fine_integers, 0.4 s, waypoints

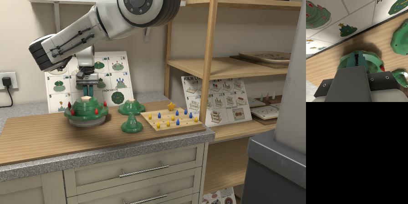R 903 -22 80, 0 0 -100, -40 -92 0, 12. Base. Camera -157 291 450, 80 -50 -34, -52 -85 2
90275,-2164,7998,30723,-6452,61,1226,0,0,0

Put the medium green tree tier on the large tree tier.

90269,-2178,7976,30726,-6451,75,2226,19,9,-1
